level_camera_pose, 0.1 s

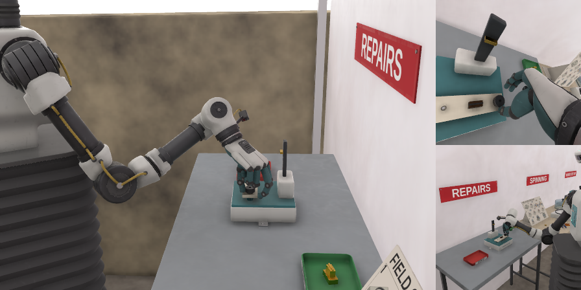R 84 505 1164, 0 100 0, 81 0 -59, 43, tips 14 14 125, 23 72 125, 6 72 125, -10 40 66, -21 39 59. Base. Camera 591, -1 31 95, 100 2 0
R521626541500600500581500441043t500500500i500500500m500500500r500500500l500500500 B500500500

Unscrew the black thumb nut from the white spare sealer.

R526626539501600500581500441032t500512499
